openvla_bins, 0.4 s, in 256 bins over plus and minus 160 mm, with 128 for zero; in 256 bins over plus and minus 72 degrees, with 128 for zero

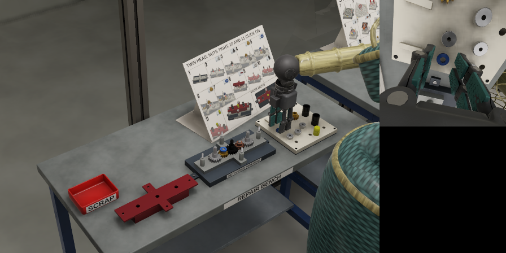R 321 -11 1930, 0 80 61, 59 49 -64, 38. Base. Camera 1211, 0 -80 -60

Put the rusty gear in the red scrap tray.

108 102 89 128 128 128 86 128 128 128
